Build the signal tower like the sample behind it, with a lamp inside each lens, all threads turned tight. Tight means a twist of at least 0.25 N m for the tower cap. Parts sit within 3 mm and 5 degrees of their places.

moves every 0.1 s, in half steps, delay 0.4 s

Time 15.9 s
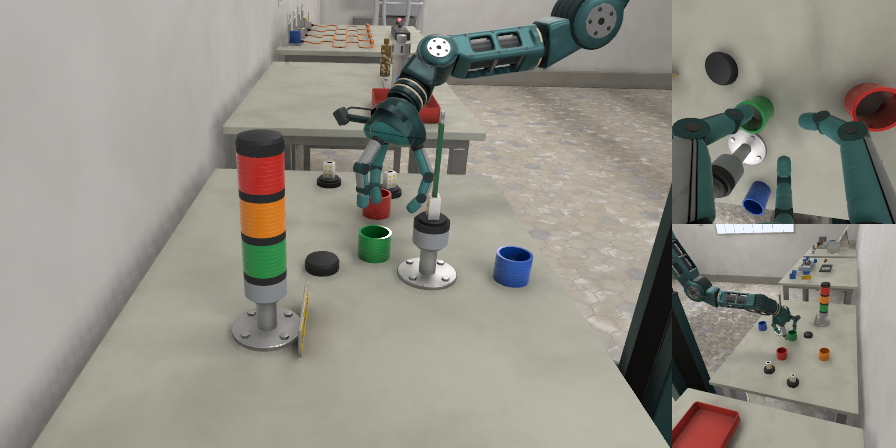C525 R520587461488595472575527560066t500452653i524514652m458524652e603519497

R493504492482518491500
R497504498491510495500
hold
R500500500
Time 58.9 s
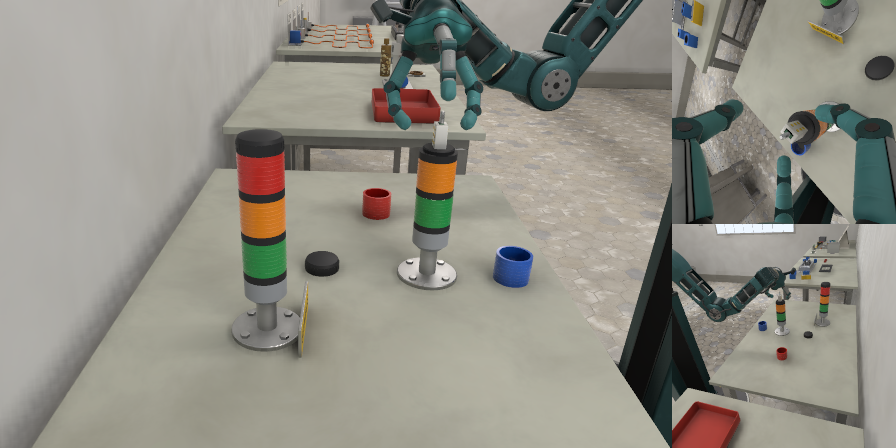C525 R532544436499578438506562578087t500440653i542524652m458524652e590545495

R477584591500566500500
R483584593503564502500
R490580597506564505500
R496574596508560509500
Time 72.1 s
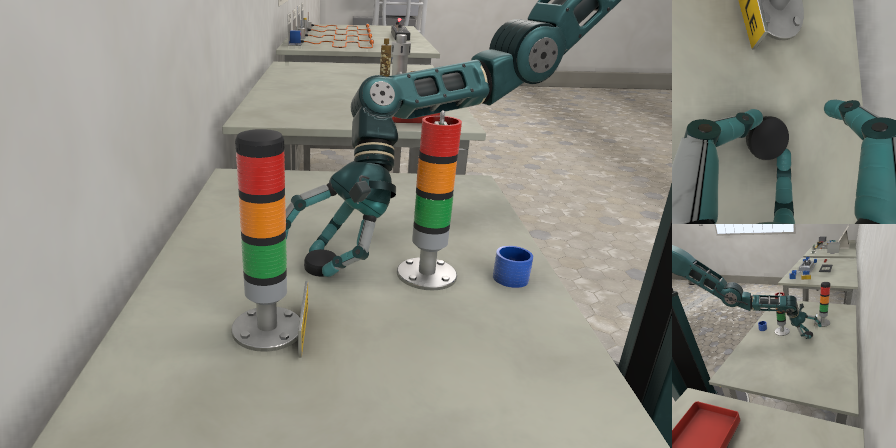C525 R493598435442579480435470569070t500463653i551529653m470518652e575530481

R502444501e503456500
R502444501e503456500
R500448500e500456500
R500454500e498454499
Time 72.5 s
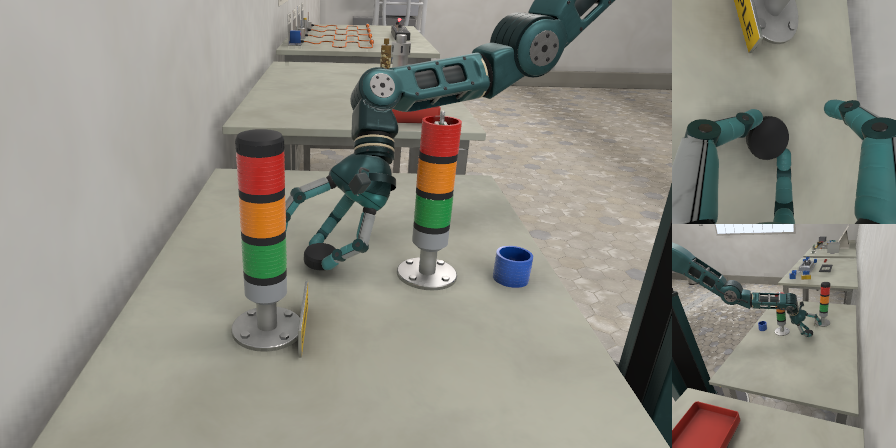C525 R492592435442579480435469569070t500463653i551529653m470517652e575524481

R500456500e498454499
R500456500e498454499
R500454500e498454499
R500452500e498454499
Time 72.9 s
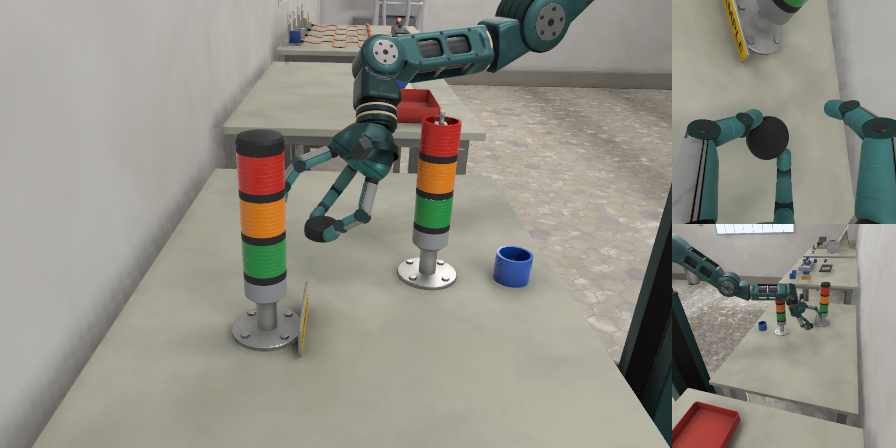C525 R493581436442579480435470569070t500463653i551529653m470517652e575515481

R500456500e498454499
R500466500e497452498
R500480500e495462496
Re497482498
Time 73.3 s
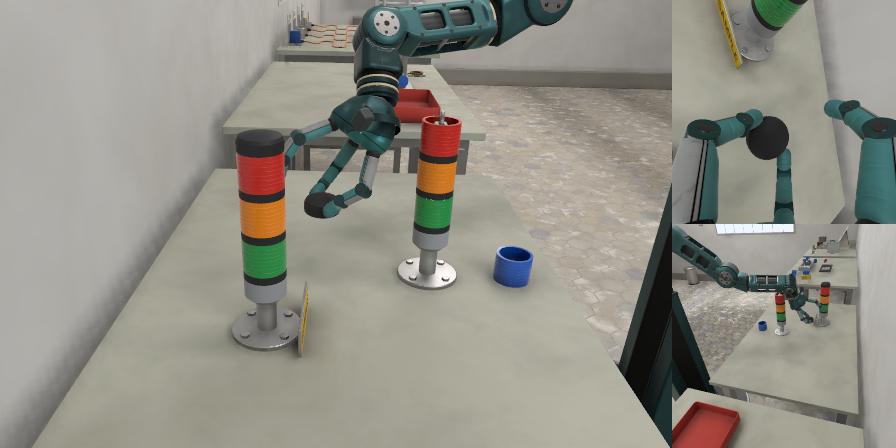C525 R493571435442579480435469569070t500463653i551529653m470517652e575505481

hold
hold
hold
R507482498501498498500
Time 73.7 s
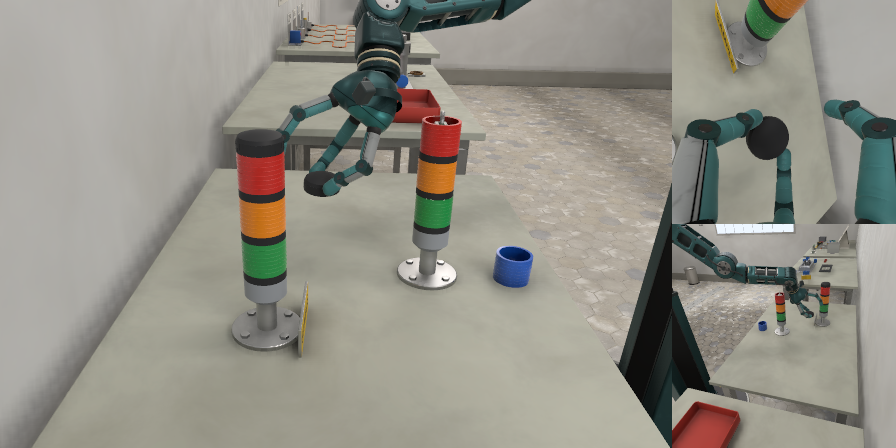C525 R493565435442579480435469569070t500463653i551529653m470517652e575497481

R516462492
R530442491
R546428490
R563414491
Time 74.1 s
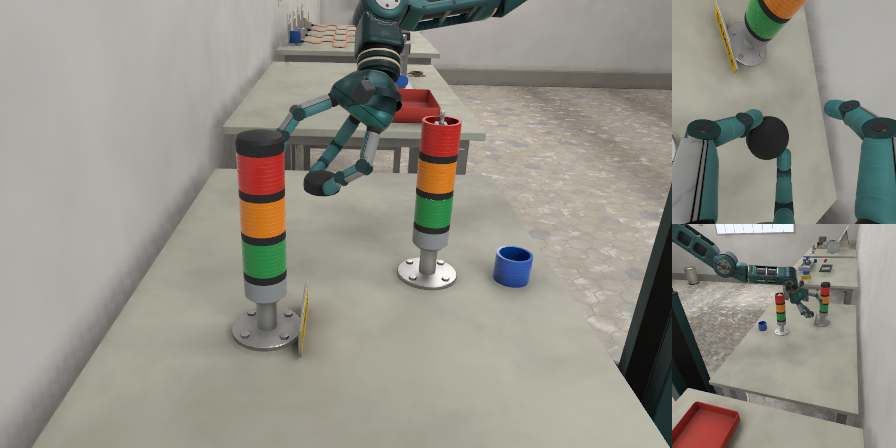C525 R493565435442579480434469569070t500463653i551529653m470517652e575498481

R576410494502502501500
R591418498
R601428498499502502500
R598446498
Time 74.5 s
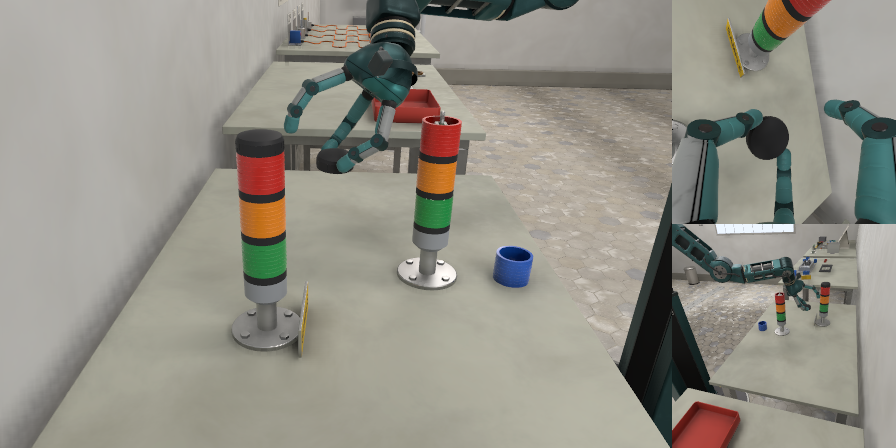C525 R500552433443579480434470568070t500463653i551529653m470517652e584506482

R587464500
R564484499501498498500
R541500499
R520504498
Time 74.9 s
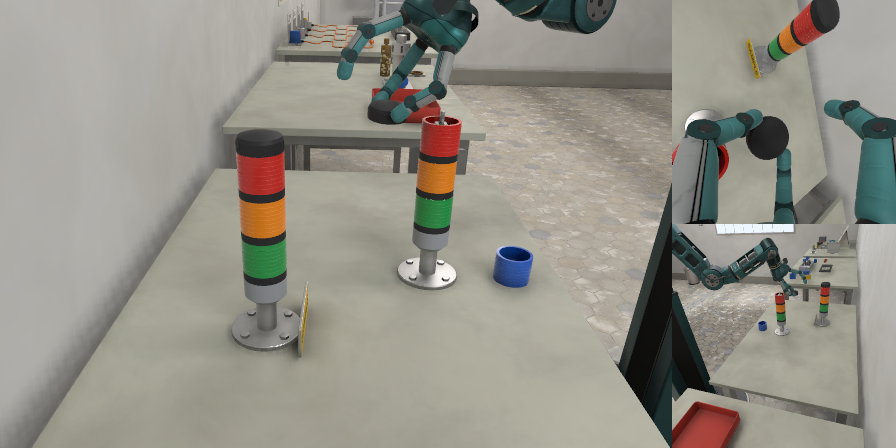C525 R520535432441578480435469569070t500463653i551529653m470517652e597514483

hold
hold
hold
R500500503492500497500
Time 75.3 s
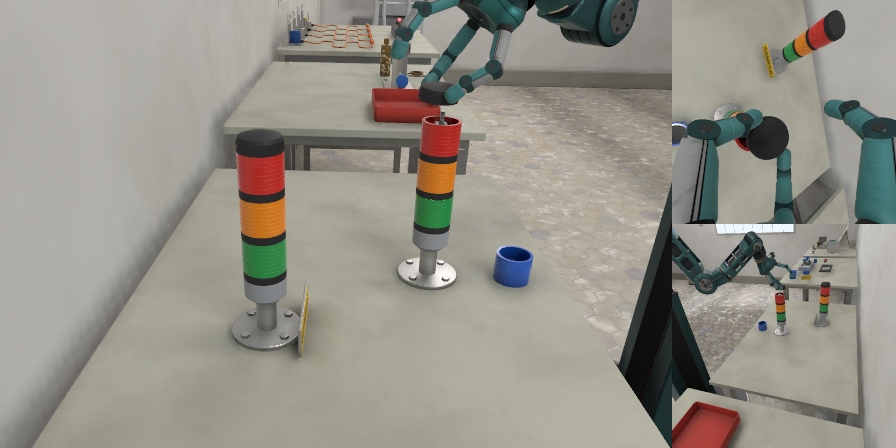C525 R532533432442579480434469569070t500463653i551529653m470517652e603517484

R499502504489500494500
R499506504489500494500
R499510504491500495500
R500516503
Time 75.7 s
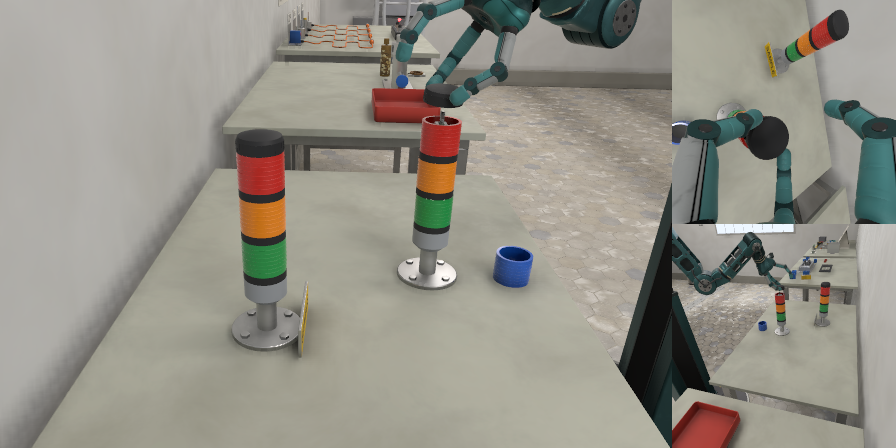C525 R532533432442579479434471569070t500463653i551529653m470517652e603517484

R500522500
R500522500
R500516500500504500500
R500508500500520500500
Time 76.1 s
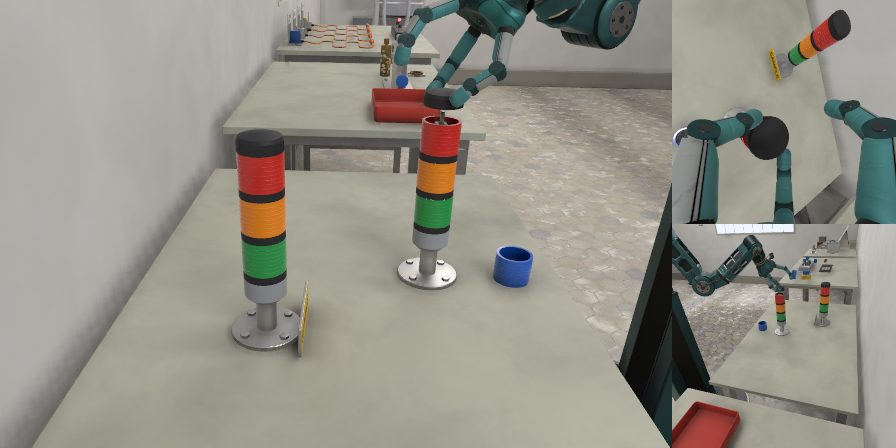C525 R532535433445579474433477571070t500463653i551529653m470517652e603517486

R502502501500536500500
R500502503500546500500
R502502501500548500500
R502500501500548500500t500502499m500500501
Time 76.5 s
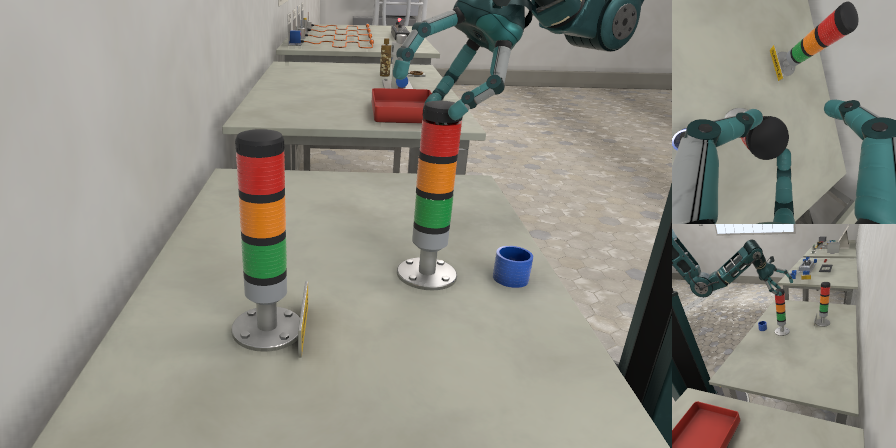C525 R532538432444579477437477575070t500463653i551529653m470517652e606518487

R502500501500544500500t500504499
R502502501500528500500t500506498
Rt500508497m502499499
Rt500510497m503498498
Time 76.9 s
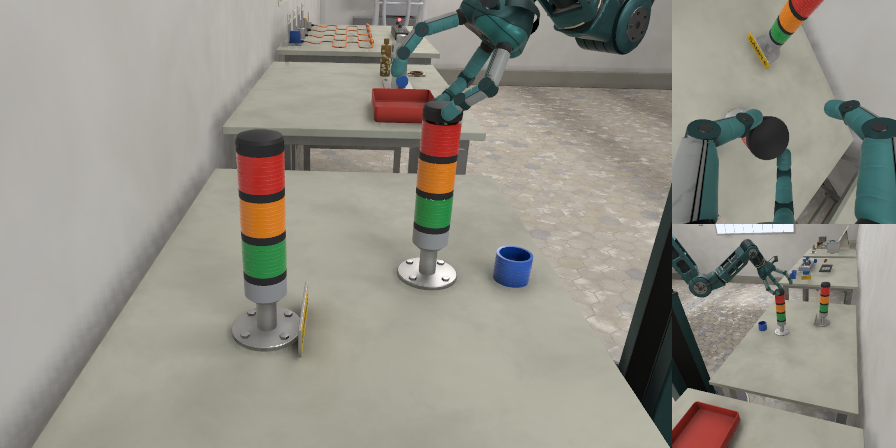C525 R532538433439579497466477591071t500463653i551529653m469518653e609519485

Rt500511497m505497497
Rt500494499i504502500m493504499
R500500503t500469500m479512501
Rt500469500m479512501
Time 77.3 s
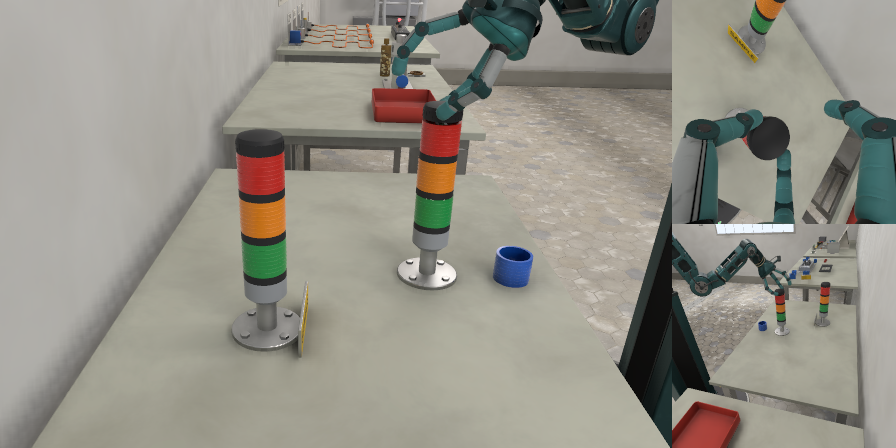C525 R532538434439579505477477595071t500464652i551529653m468518653e610519483

Rt500468498m479512500
Rt500489499m489506499
Rt500501500m496502499
Rt500507501m501500500
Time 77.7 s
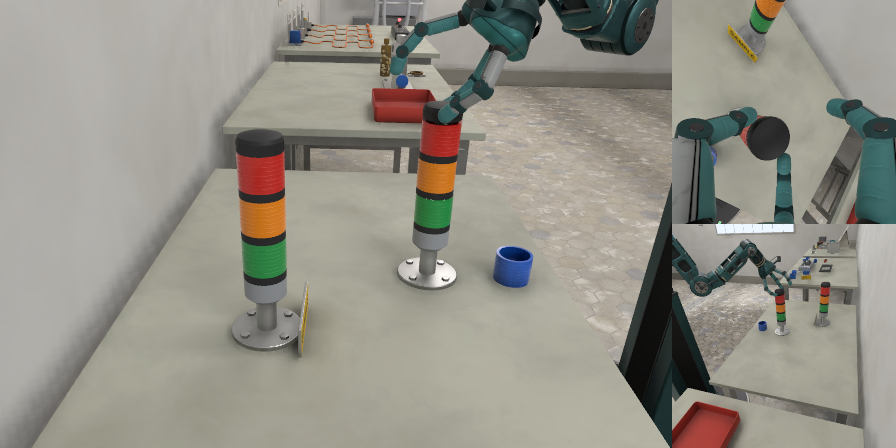C525 R532539434439579505477477595100t500441653i554531653m453527654e610519484

Rt500506501m502499500
hold
hold
R504512498503498502500i499499500m501499500
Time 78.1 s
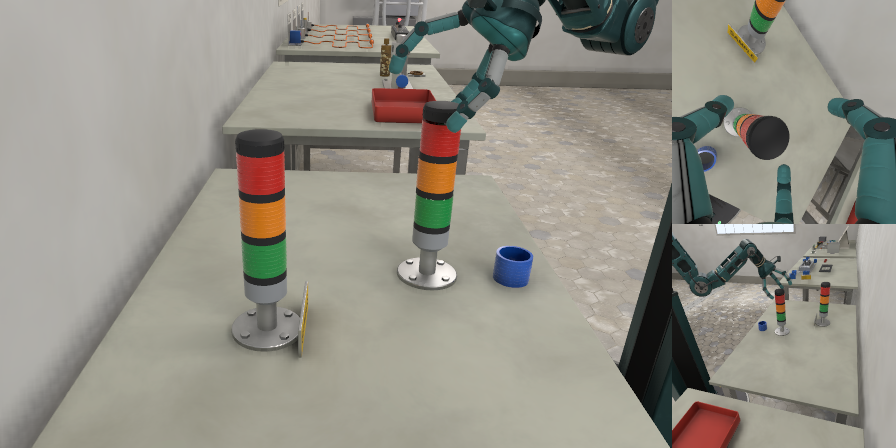C525 R532539434439579505477477595112t500435652i555532653m444532653e610519484

R508524499505496504500t500504500i493496500m506496500
R519538502506494505500t500501500i498499500m502499500
R526546505506494505500i502501500m499500500
R531546512506492505500
R532538515505492507500t500499500
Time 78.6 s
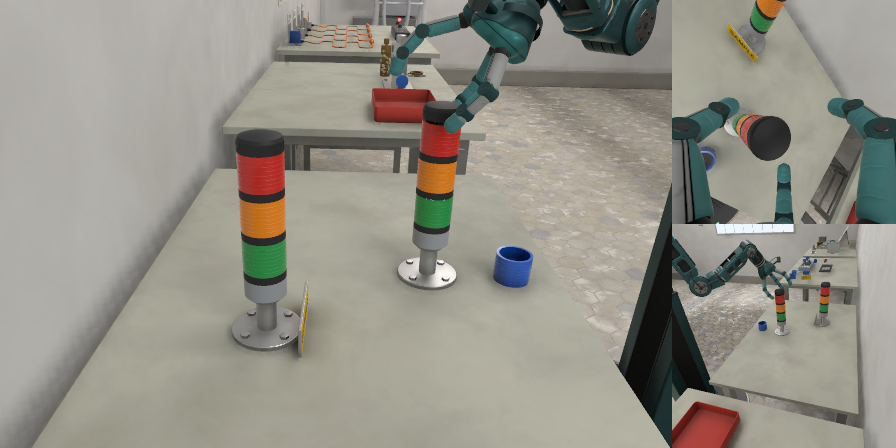C525 R533541434438579505476475594108t500437653i553531653m446531653e611520484

R534526519505494507500
R538514522505494504500
R552504515
R563502501
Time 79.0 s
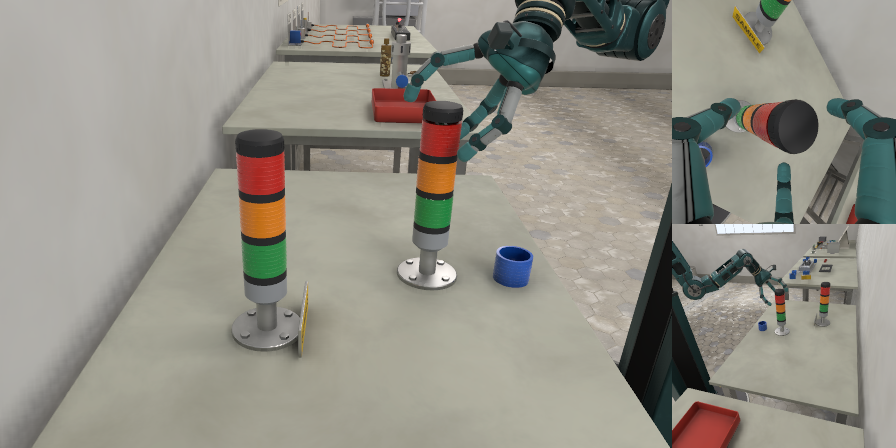C525 R539550435435576505473470591109t500437653i555531653m446531653e619522489

R561502474i496498500
R546500447i493496501
R515500426i492495501
R481502414i493496501
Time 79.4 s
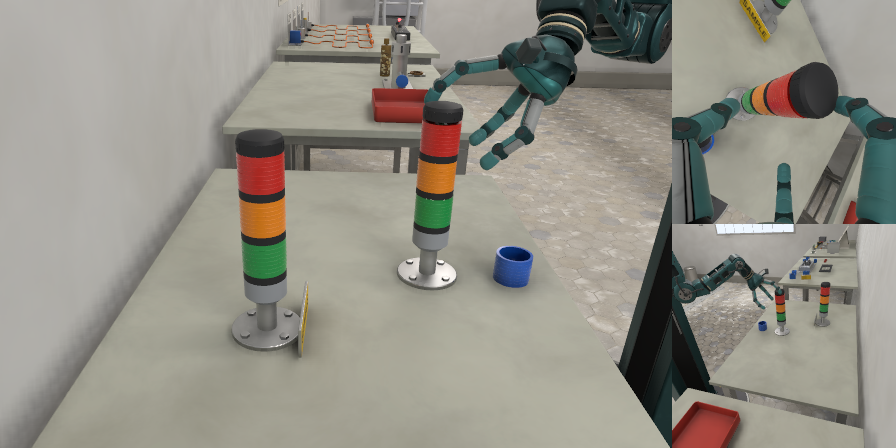C525 R549552439434575506471468590114t500437653i560535652m446531653e627524495

R447506438
R430502476
R434500522501498498500i505503500
R452498554i506504500
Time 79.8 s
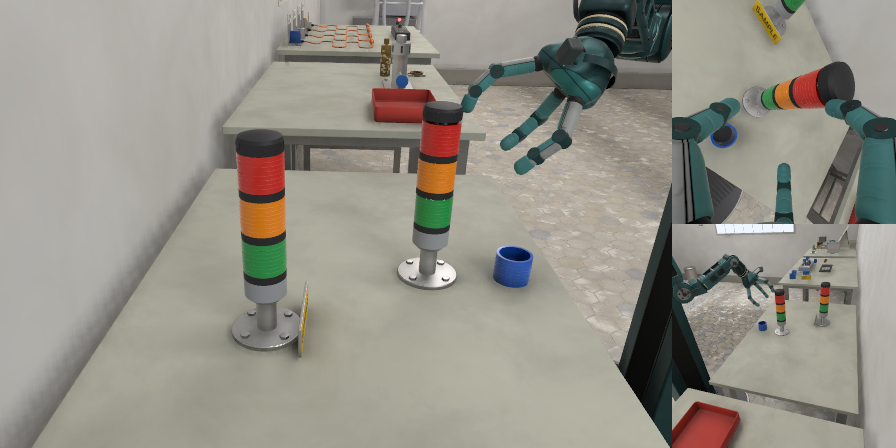C525 R554551428433574506472468591105t500437653i549528653m446531653e625523490

R480498574i507504500
R515498578i502501499
R546498554
R561500523i495497500
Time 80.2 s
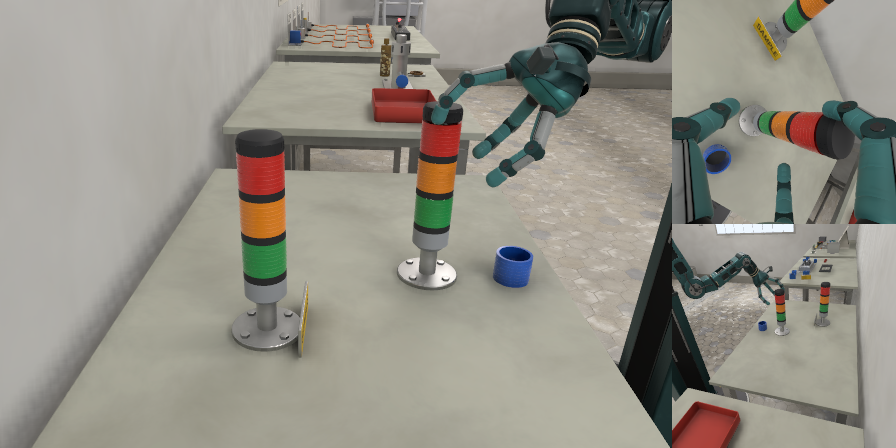C525 R541552427433574505469466589109t500437653i555531653m446531653e619522486

R559502483
R547502456i493496501
R522502433
R492502417i491495502
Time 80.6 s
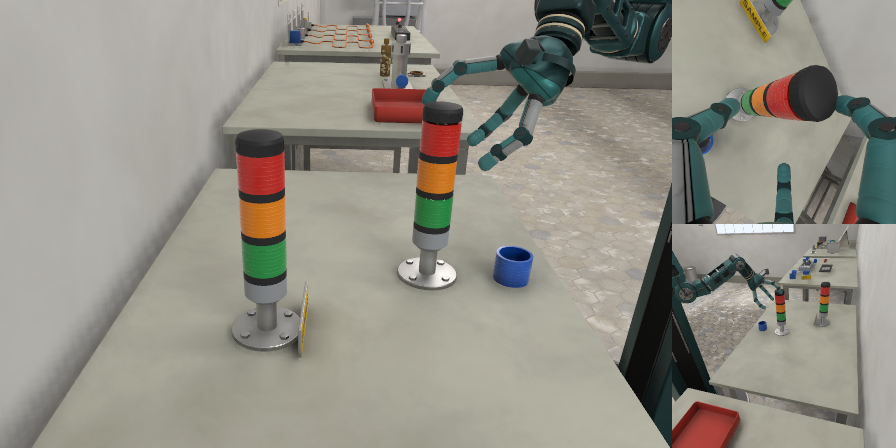C525 R548552439433574505471467590113t500437653i560535652m446531653e627524495

R454508429
R431512461
R424512509
R438500543i501501501
